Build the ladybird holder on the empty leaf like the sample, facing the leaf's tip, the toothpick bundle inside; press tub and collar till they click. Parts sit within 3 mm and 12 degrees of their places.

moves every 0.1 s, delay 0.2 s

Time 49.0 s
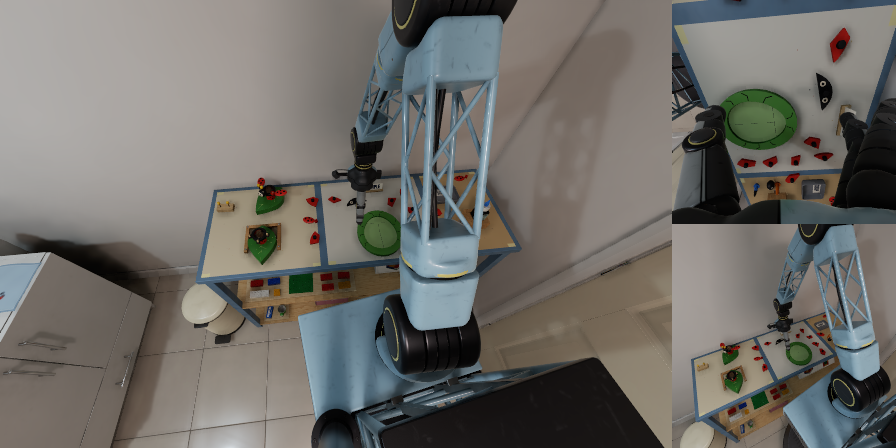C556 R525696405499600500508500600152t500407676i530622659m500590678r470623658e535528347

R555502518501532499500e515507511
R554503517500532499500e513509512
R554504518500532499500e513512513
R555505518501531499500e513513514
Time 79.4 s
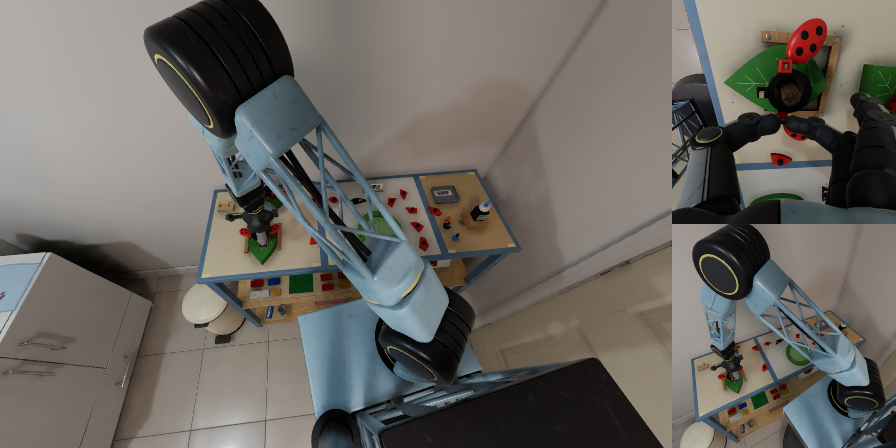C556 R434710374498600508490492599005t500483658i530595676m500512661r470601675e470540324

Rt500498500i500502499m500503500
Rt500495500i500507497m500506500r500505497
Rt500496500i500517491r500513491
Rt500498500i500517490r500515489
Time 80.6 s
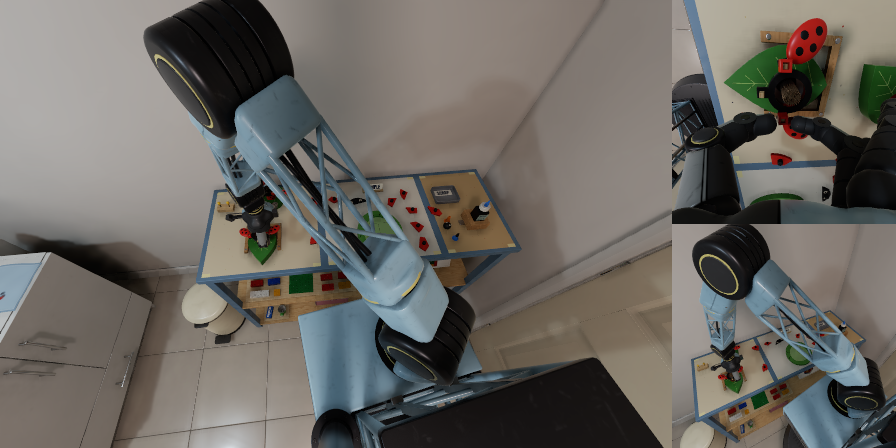C556 R435710374498600508490492599017t500479658i530623658m500519661r470621660e470540324

R500494500
R500489500r500501499
R500484500
R500481500
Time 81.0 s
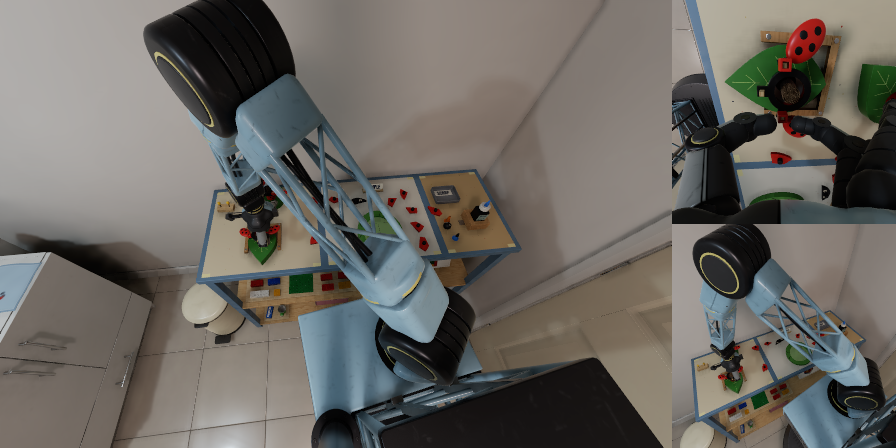C556 R435709374498600508490492599017t500479658i530624657m500519661r470624657e470539323

R500480500
R500485500
R500493500
hold
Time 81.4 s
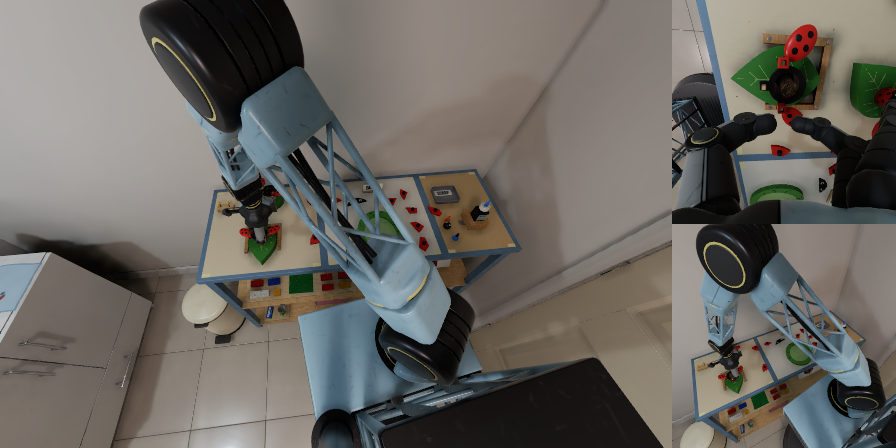C556 R435701374498600508490492599017t500479658i530624657m500519661r470625657e474534320

R500500501
hold
hold
hold
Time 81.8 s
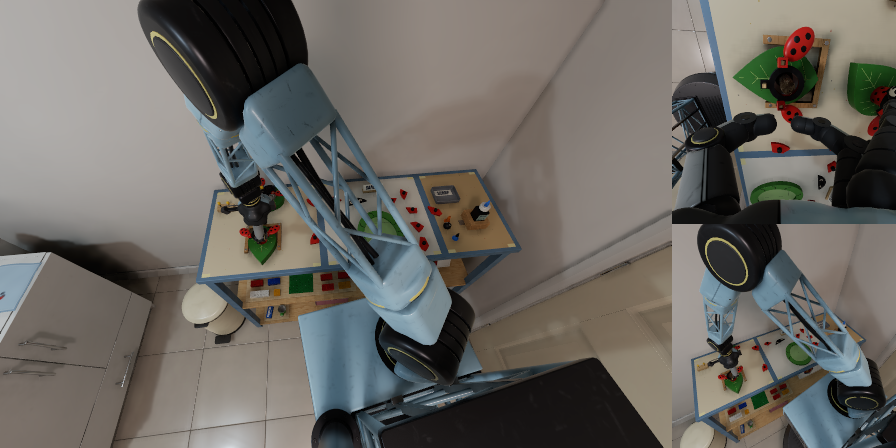C556 R435699374498600508490492599017t500479658i530624657m500519661r470625657e475533319

Rt500492508m500509507
Rt500473519m500530518
Rt500446521m500549519
Rt500442512m500556510
Rt500452500
Rm500526497
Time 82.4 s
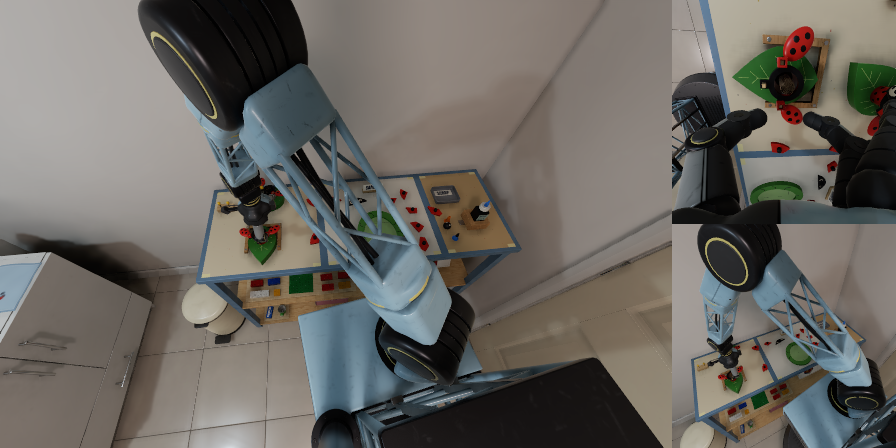C556 R435700374498600508490492599048t500465671i530624657m500536674r470625657e475533319

Rt500486496
hold
R502499500t500500499m500498500
R511495501500501500500t500505500m500493500
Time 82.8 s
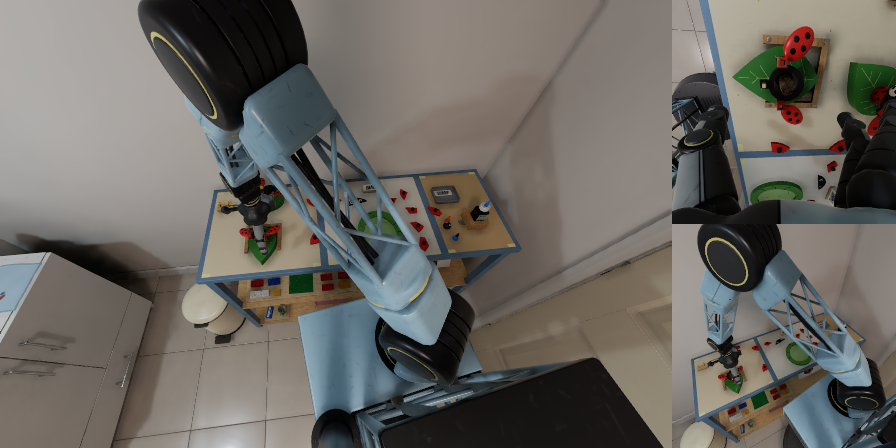C556 R435700374498600508490492599152t500410676i530624657m500589678r470625657e475533319

R523491502500503500500t500508500m500491500
R540493505500509500500t500510500m500490500
R553499506500515500500t500511500m500490500
R560503507499520499500t500509500m500489500
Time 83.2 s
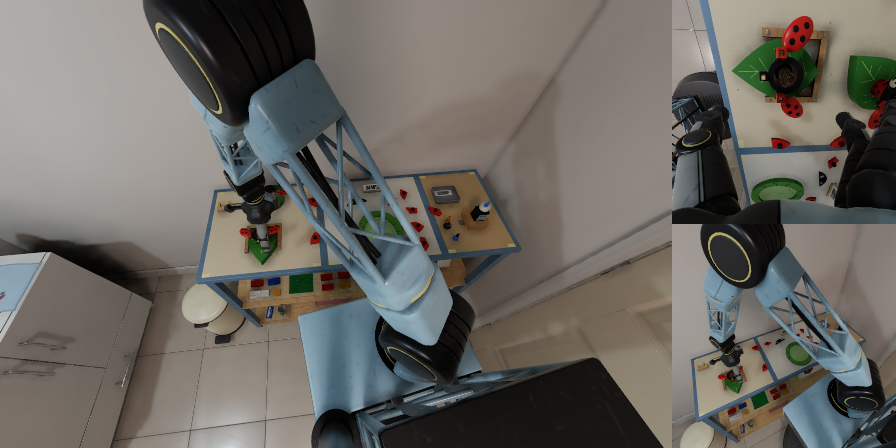C556 R439698374498600508492492599147t500413676i530624657m500583679r470625657e478531319

R564504507499522499500t500507499m500490499
R564505507500523499500t500506499m500490499
R565505507500524499500t500506500m500490500
R564505507500525499500t500507500m500489500
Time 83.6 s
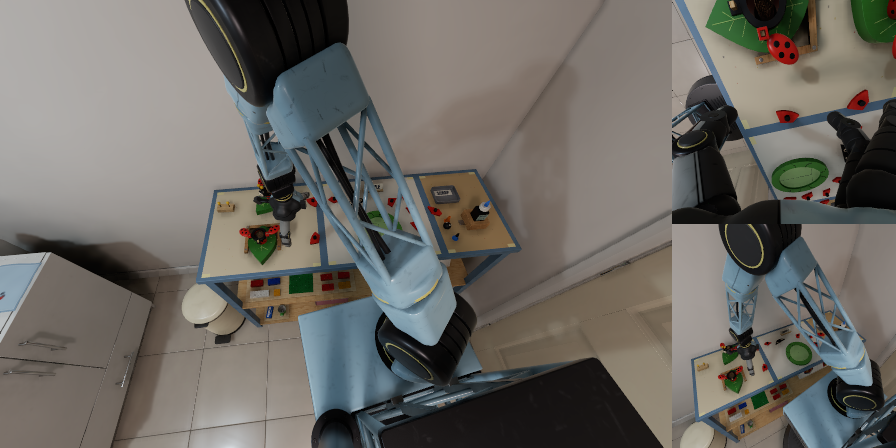C556 R463698377501600508519492598123t500424676i530625657m500570678r470625657e486528322

R564505507499526499500t500508500m500489500
R564505507499526498500t500509500m500488500
R564505508500526498500t500509500m500488500
R563505507500527498500t500509500m500488500
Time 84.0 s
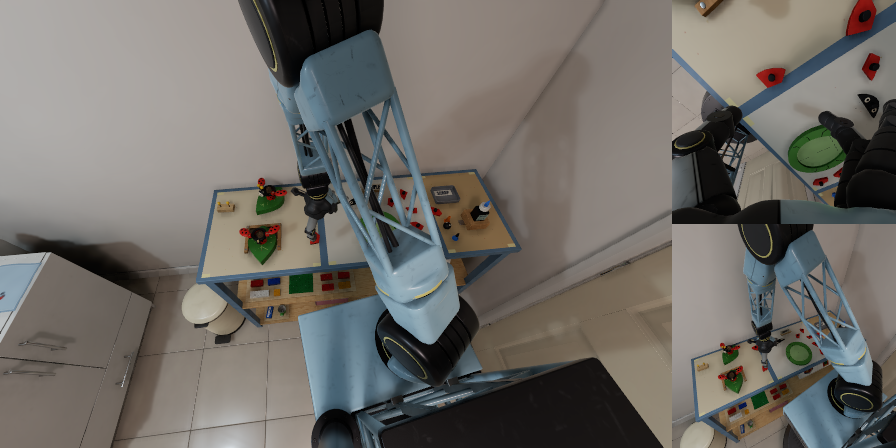C556 R491700380504600506553493585103t500431676i530625657m500558678r470625657e495526328

R564505507500528498500t500509500m500488500
R563506508500528498500t500509500m500488500
R563506508500527498500t500509500m500488500
R564505507500527498500t500509500m500495500
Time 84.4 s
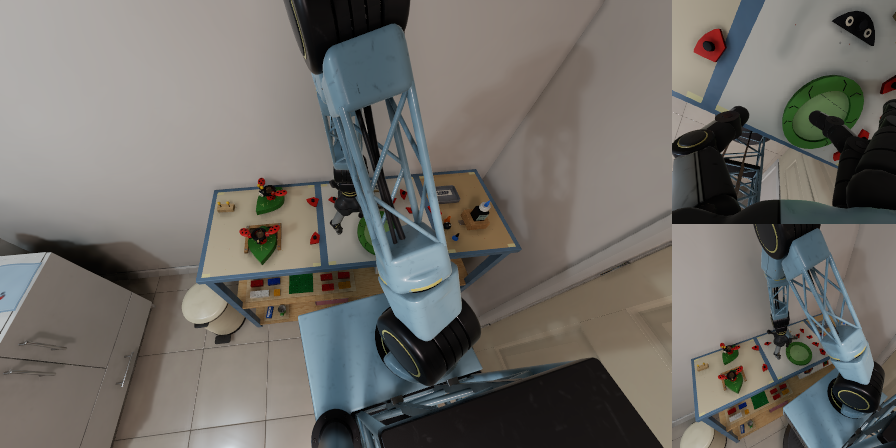C556 R518702384508600503582492557080t500440676i530625657m500544678r470625657e503528336

R564505507500527498500t500510500m500495500
R564505507501527498500t500511500
R563505507501527498500t500512500
R564505507501526498500t500512500
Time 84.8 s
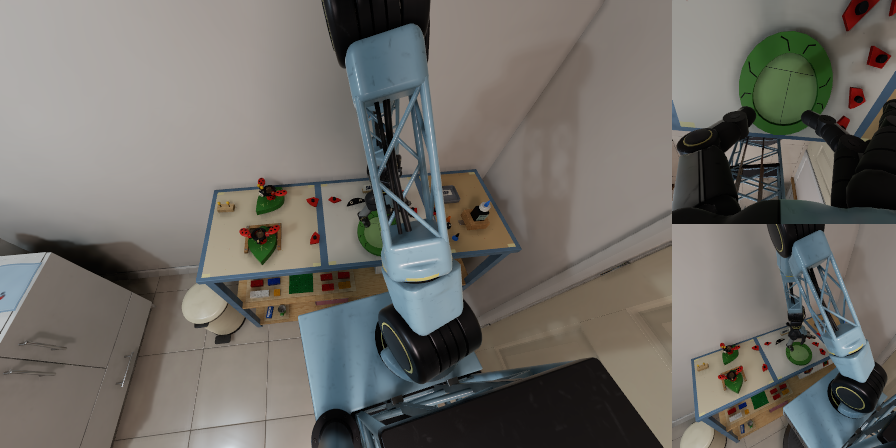C556 R545705387510600499598490520061t500450676i530625657m500534678r470625657e512531346

R564505508500525498500t500503499i500499501m500493498r500499501
R564505508500525498500t500513497i500495505m500477493r500494505
R563505507500524498500t500502500i500501500m500501500r500500501
R564505507501523498500t500505499i500500499m500500501
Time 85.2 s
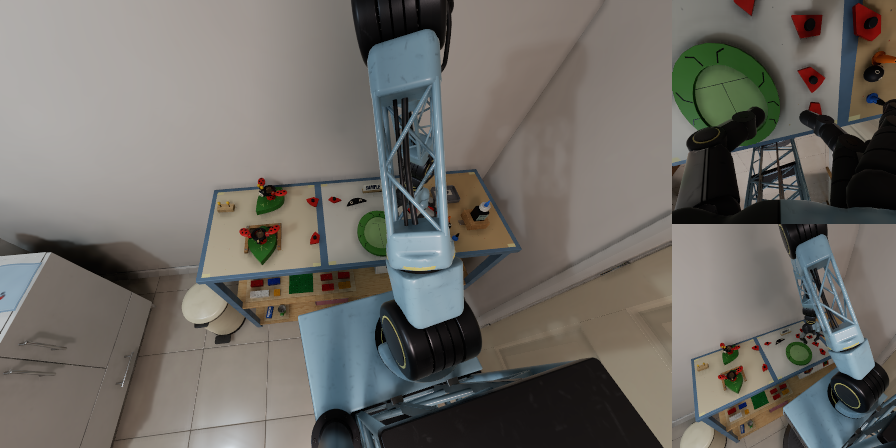C556 R572707390511599496598489481046t500462676i530625657m500531678r470625657e523537356

R563506507501522498500t500500501i500502498m500513503r500503497
R560507507501520498500t500500501i500502498
R553508506501516498500i500503497m500505501
R538510504500510498500i500505496
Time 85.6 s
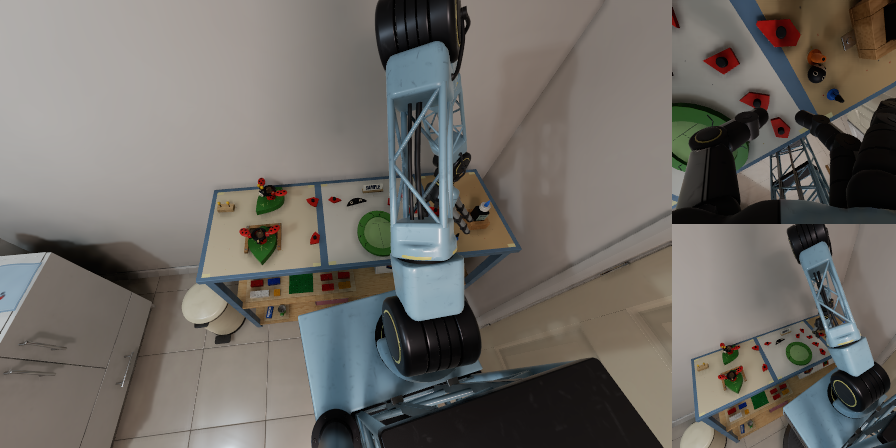C556 R599710393510599492585487449036t500467675i530621660m500526677r470624658e534546367

R522511502500504499500
R509507501i500503497
R502502500
hold
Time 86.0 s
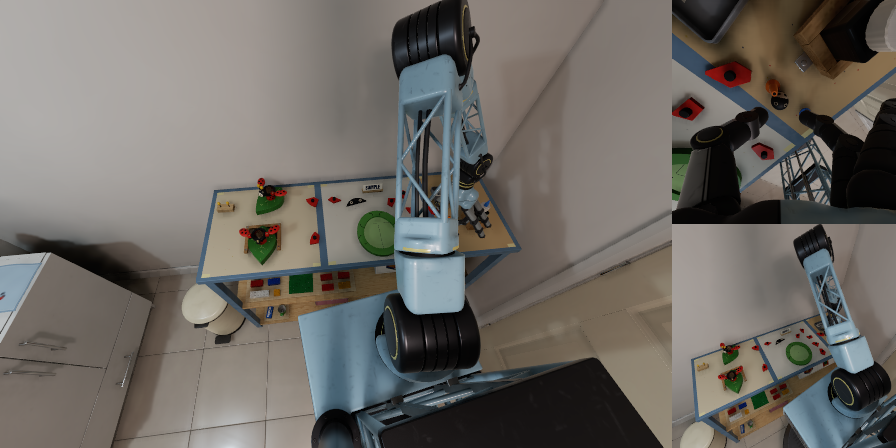C556 R616714395510599490575486436042t500466676i530624658m500531678r470624657e543554374

hold
R500500500
hold
hold
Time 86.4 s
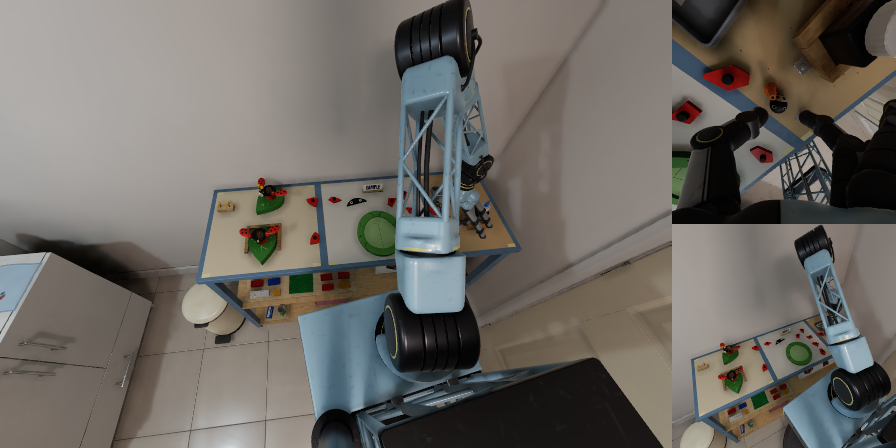C556 R617714395511599491575486436042t500466676i530625657m500531678r470624657e544555374

hold
R498507499
R497514499
R497519499
R499519500
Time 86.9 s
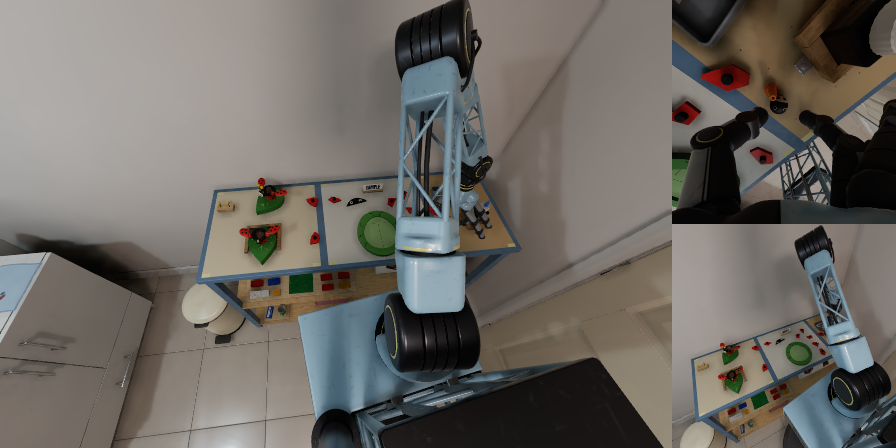C556 R616716395511599491575486436042t500466676i530625657m500531678r470624657e544555374

R500517499
R500512500
R500506500
hold
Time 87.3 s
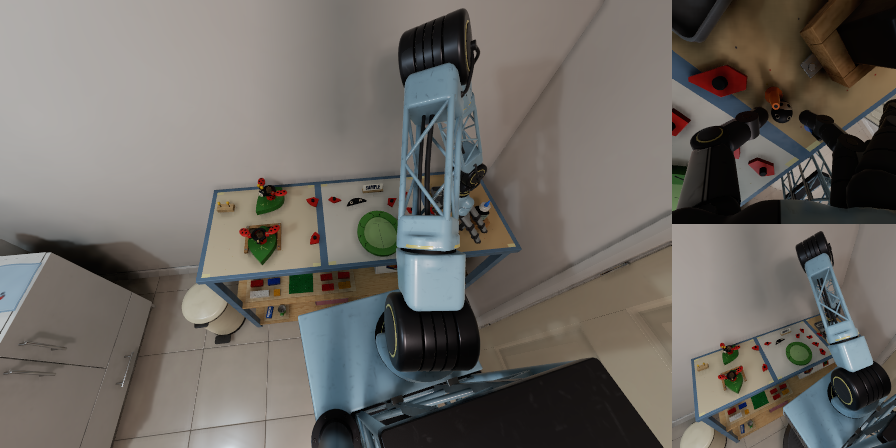C556 R616724395511599490575486436042t500466676i530625657m500531678r470624657e546560377

R500500500
hold
Rt500502500m500498500
Rt500506500m500495500
Rt500509500m500492500
Rt500511500m500490500
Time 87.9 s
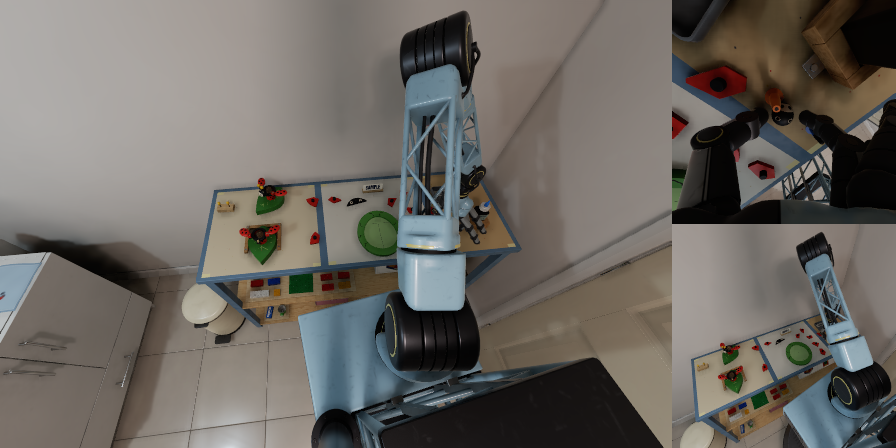C556 R616725395511599491575486436040t500467676i530625657m500531678r470624657e547561378

Rt500503499i500498501m500495499r500499501
Rt500505498i500493506m500491497r500496503
Rt500507497i500493506m500488495r500493506
Ri500492506m500489496r500492506
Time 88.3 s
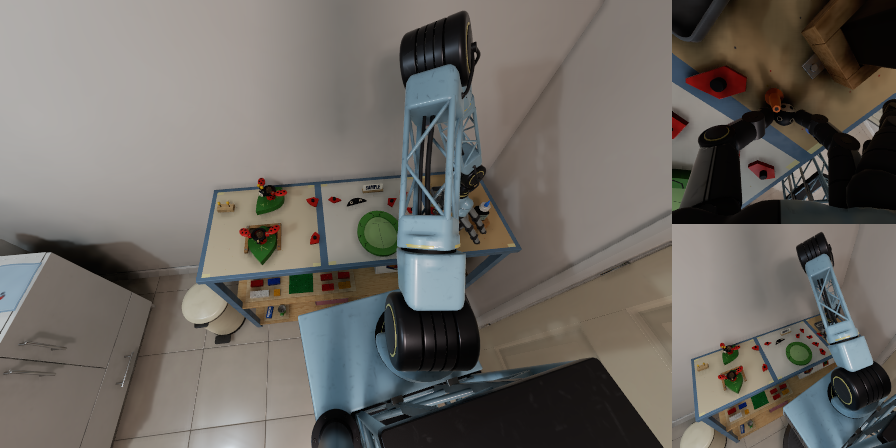C556 R616725395511599491575486436027t500474676i530623658m500524678r470624657e547561378

Rt500508498i500492506m500490497r500492506
Ri500492506r500492506
Ri500492505r500492505
R499498500i500492505r500492505
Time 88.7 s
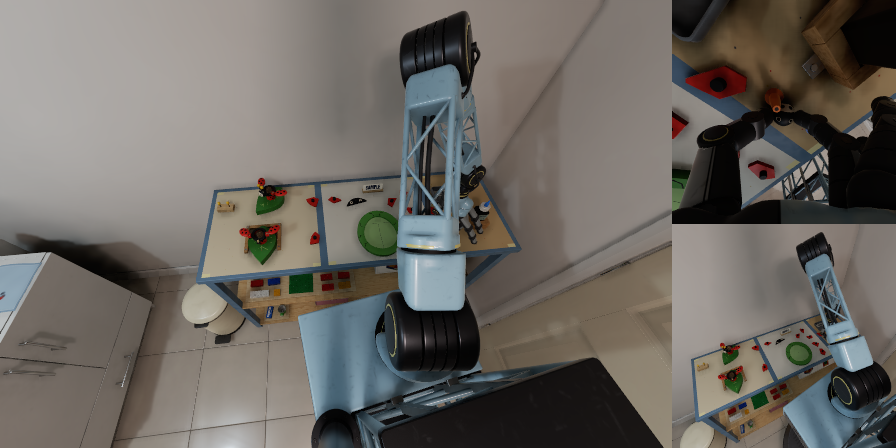C556 R616725395511599491575486436025t500474676i530614665m500523677r470615664e547561378

R495488498500499500500i500492505r500492505
R488477496500495500500i500492505r500493504
R471473490500485500500i500492504r500494504
R455475484500475500500i500493504r500493504
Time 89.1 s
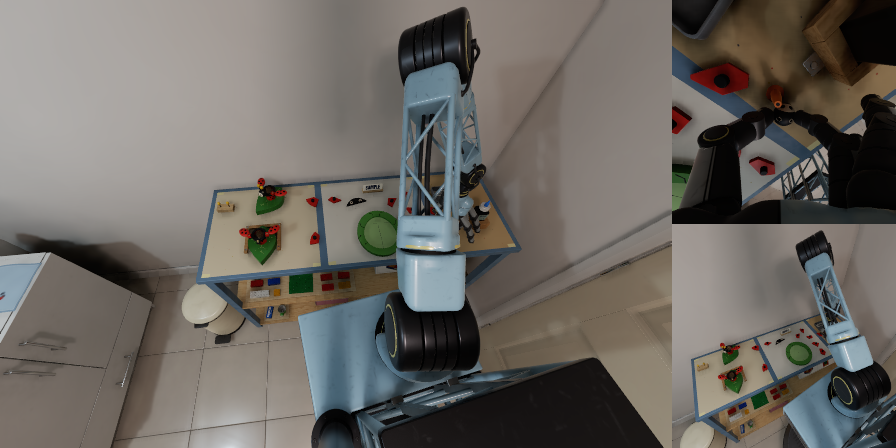C556 R614722394511599491576486437025t500474676i530605671m500523677r470606670e546559377

R446479481500470500500
R445482481500468500500i500496502r500493504
R446485481499467500500
R448486482499467500500
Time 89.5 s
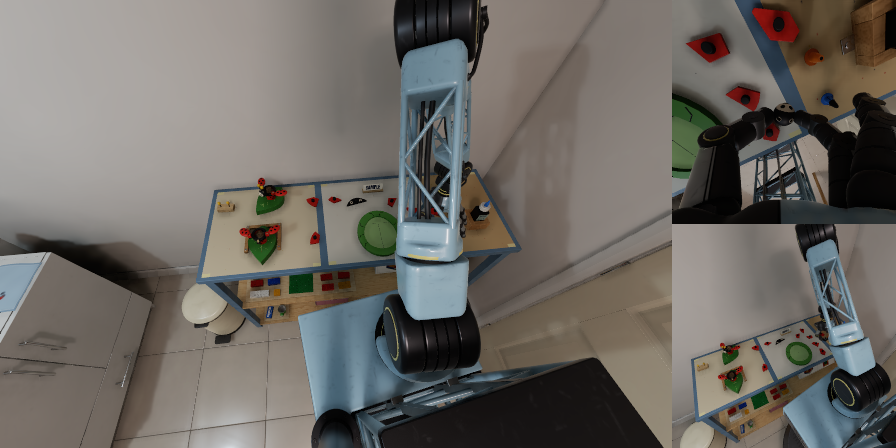C556 R596711388514599496594486468025t500475676i530597676m500523677r470599674e539544365

R450487482499467501500
R452488483499467501500
R453488483499468501500
R453488484499468500500
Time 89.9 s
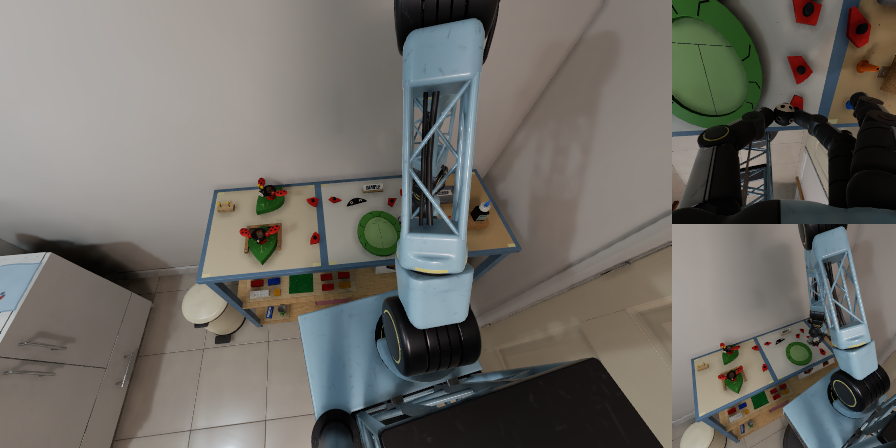C556 R574706380515599503597485517025t500475676i530595676m500523677r470595677e534531351

R453488484500467500500
R454489485499467501500
R455489486499468501500
R463491490499474501500
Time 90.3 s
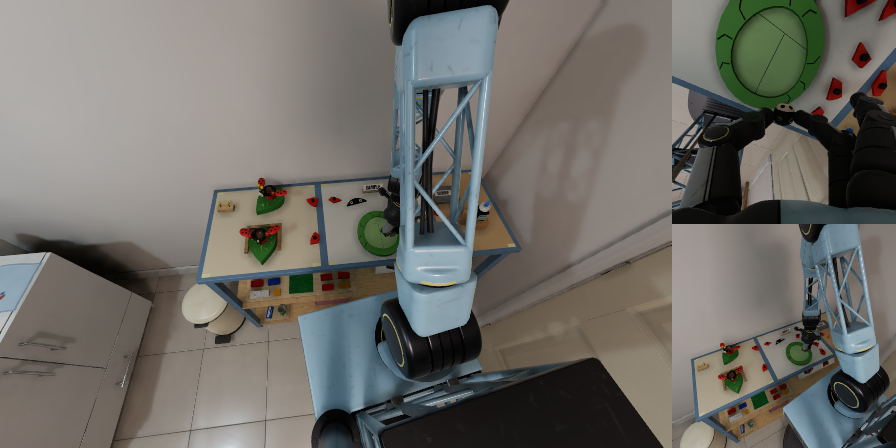C556 R554700373512599509578485561025t500475676i530595676m500523677r470594677e528523338

R480495495499486501500
hold
hold
hold
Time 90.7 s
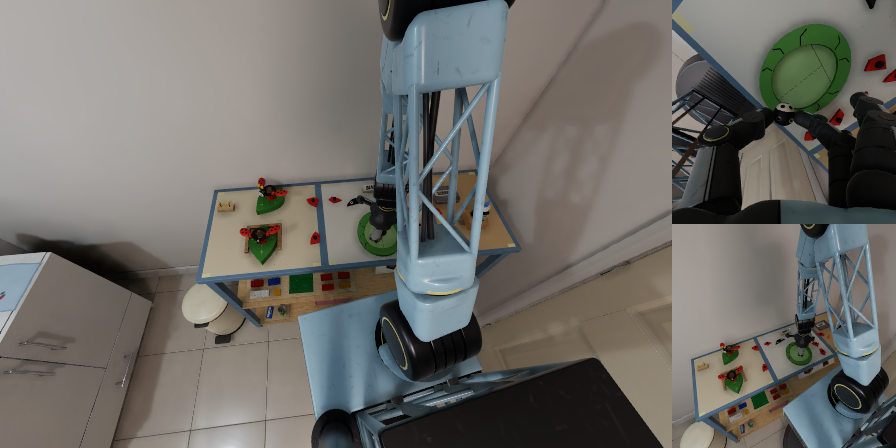C556 R542697370509599511556486582025t500475676i530595676m500523677r470594677e525518330

R487498500500499500500
R471496499500495500500
R456493498500484500500
R448492498500474500500
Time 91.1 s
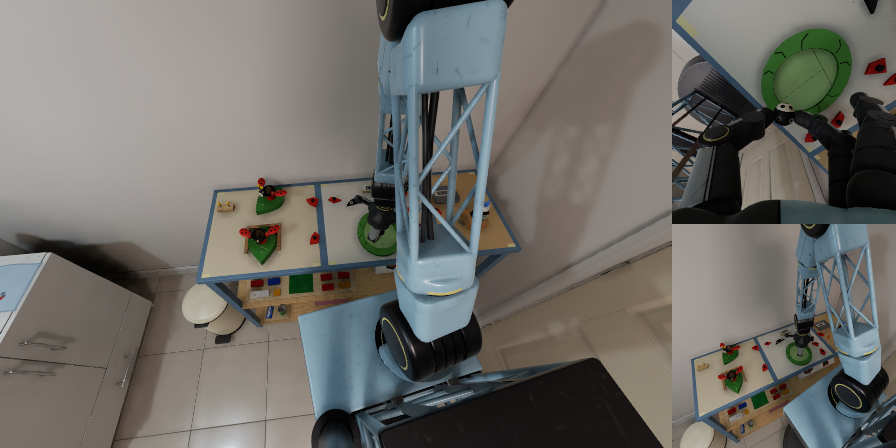C556 R538697370508599511555486583025t500475676i530595676m500523677r470594677e524518330

R447492498500469500500
R448493498500467500500
R450494498500467500500
R452494498499467501500
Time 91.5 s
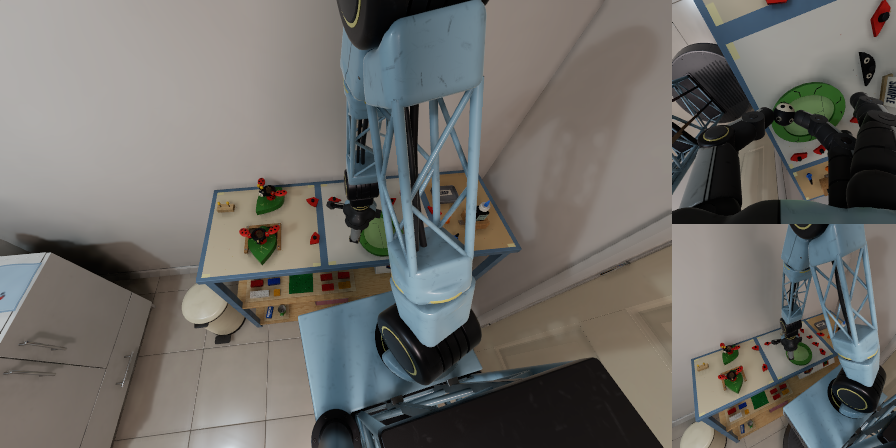C556 R517694369504599513520486597025t500475676i530595676m500523677r470594677e515516322

R454496499499467501500
R455497499500467501500
R455498499500467501500
R456499499499467500500
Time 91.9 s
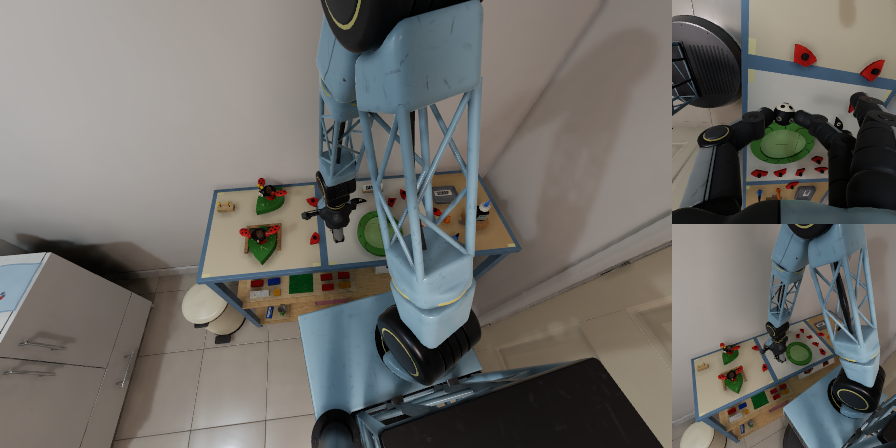C556 R496692368498599513472487595025t500475676i530595676m500523677r470594677e513516319

R457500500499467500500
R456502500499467501500
R455503499499467501500
R455504499499467501500
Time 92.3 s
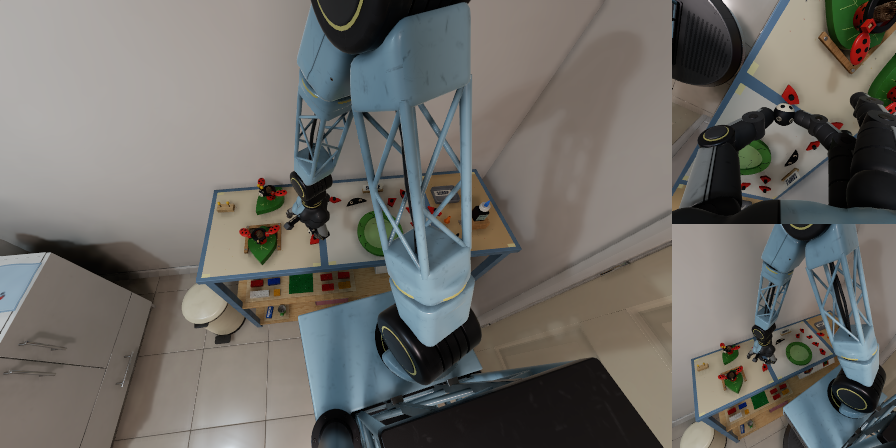C556 R477691368493599510430487570025t500475676i530595676m500523677r470594677e512517322

R453505499499467501500
R453507500499467501500
R451508500499467501500
R449509499499468501500
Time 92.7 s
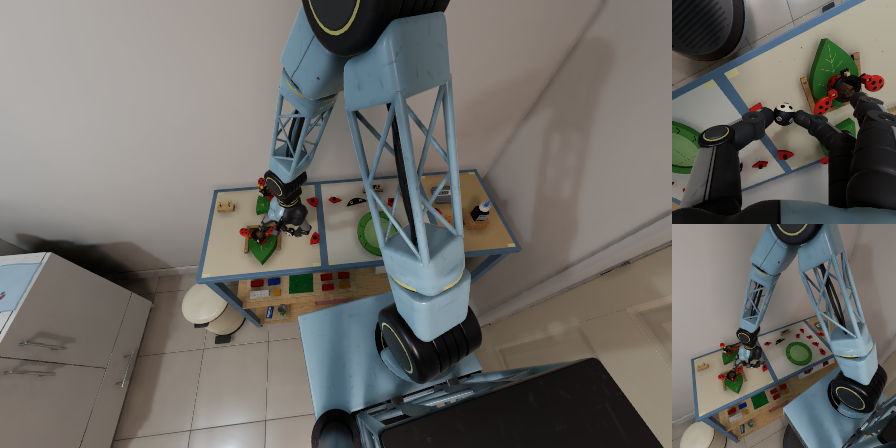C556 R457693367489599504405488529025t500475676i530595676m500523677r470594677e510522330

R448510498499469501500
R451512498500472501500
R463513499500482501500
R478513499500493501500
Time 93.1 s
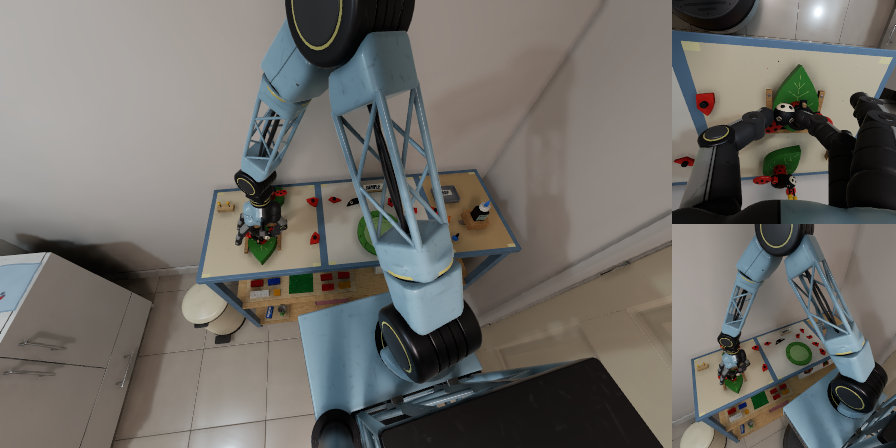C556 R436697366488599497402488483025t500475676i530595676m500523677r470594677e504531342

R491508500500499501500
hold
hold
hold
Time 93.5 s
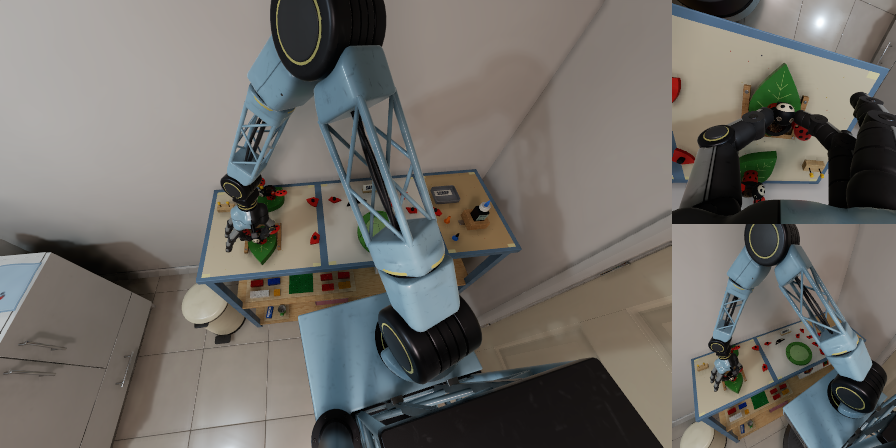C556 R427702366488599496405488472025t500475676i530595676m500523677r470594677e498538347

hold
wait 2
R500501501
R500503502499501500500
R500504502
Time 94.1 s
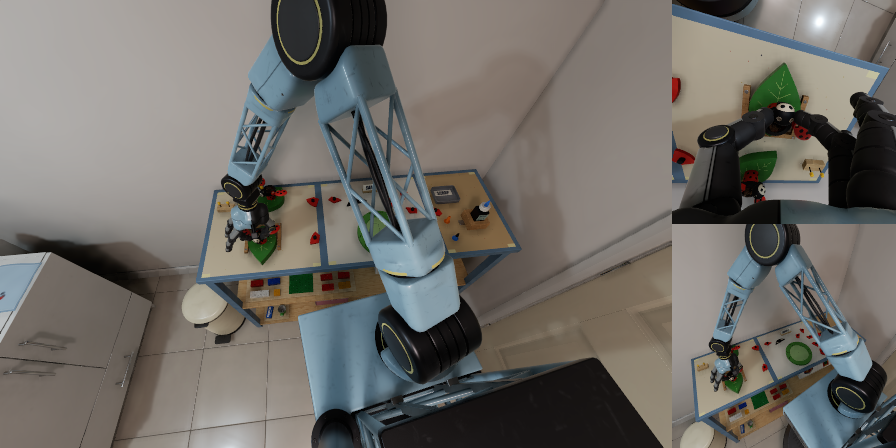C556 R427702366488599496405487472025t500475676i530595676m500523677r470594677e498538347

R501505502
R501505500499500501500
R500506500
R501506500500500500500
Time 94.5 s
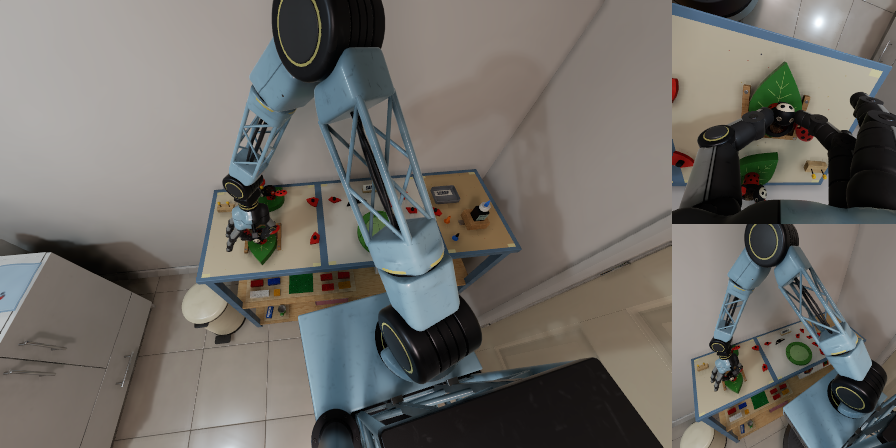C556 R427703367488599495405487473025t500475676i530595676m500523677r470594677e498539349

R500506500
R500504500
hold
R500500500
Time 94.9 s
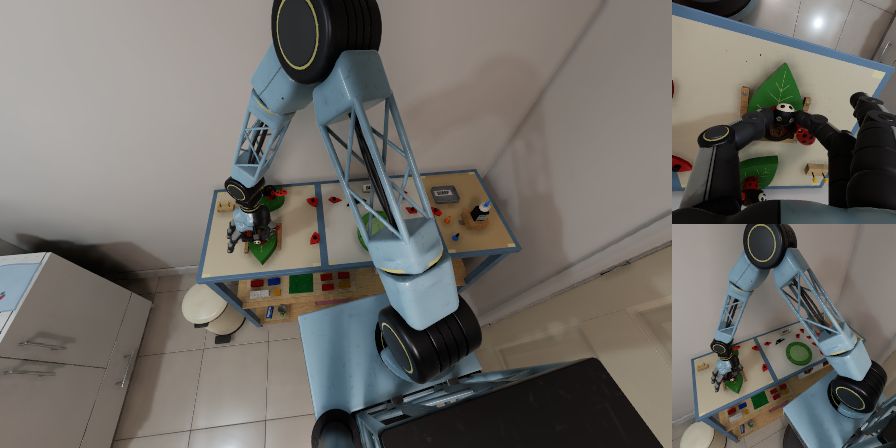C556 R428706367487599495405486473025t500475676i530595676m500523677r470594677e497541351

hold
hold
hold
hold
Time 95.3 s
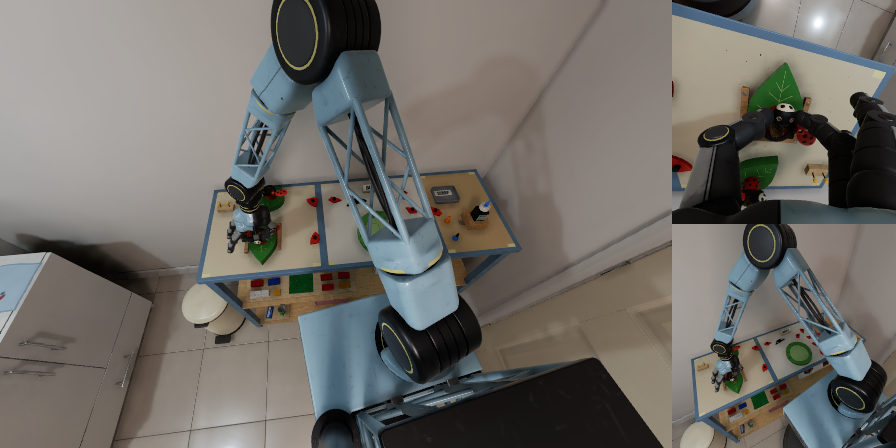C556 R427706367487599495405486473025t500475676i530595676m500523677r470594677e497541351

hold
R500500500t500506498m500493498
R500499500t500502499m500497499
Rt500499500m500501500
hold
Rt500499500m500501500
